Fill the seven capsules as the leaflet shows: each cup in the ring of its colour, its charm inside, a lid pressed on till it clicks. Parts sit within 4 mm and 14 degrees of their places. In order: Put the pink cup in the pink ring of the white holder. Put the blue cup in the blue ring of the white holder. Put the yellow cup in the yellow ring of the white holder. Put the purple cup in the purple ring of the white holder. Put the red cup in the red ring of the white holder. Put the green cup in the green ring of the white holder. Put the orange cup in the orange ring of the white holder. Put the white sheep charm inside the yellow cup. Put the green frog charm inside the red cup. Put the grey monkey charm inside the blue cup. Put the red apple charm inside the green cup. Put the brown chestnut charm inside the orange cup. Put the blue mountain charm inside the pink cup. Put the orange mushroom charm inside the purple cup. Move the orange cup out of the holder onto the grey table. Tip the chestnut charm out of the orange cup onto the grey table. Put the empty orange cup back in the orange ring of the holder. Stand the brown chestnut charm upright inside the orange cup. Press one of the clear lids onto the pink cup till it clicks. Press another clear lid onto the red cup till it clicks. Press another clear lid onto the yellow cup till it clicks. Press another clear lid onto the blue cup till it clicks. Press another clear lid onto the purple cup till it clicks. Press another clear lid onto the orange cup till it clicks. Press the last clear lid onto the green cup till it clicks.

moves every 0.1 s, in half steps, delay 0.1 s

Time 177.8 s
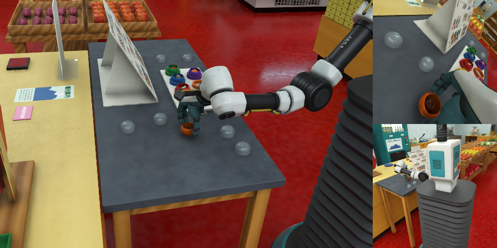C533 R512652482500600500453500588057t515511624i524583625m506582625r490540562l479538557e600619484

R502432500r500500502
R502440500r500500502l500500501
R504458500r500500502l500500501
R504476500l500500501
R502488498
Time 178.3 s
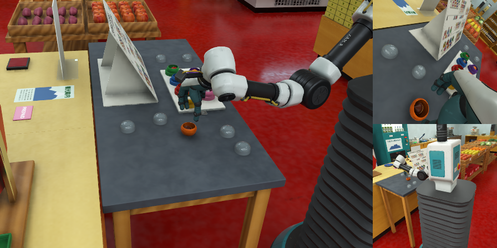C533 R512639482500600500453500588057t515511625i524583625m506582625r490540566l478539559e597616482

hold
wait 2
Ri500501500
Rt500495501i498507501m499490497
Rt500487501i495515501m499470480
Rt500481499i494519499m500465461
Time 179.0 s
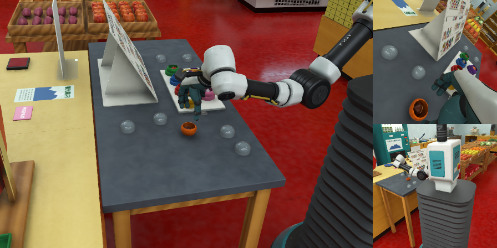C533 R512639482500600500453500588060t515505626i522591627m505568619r490540566l478539559e597616482

Rt500483498i494514497m501475459
hold
hold
Rm500500494
hold
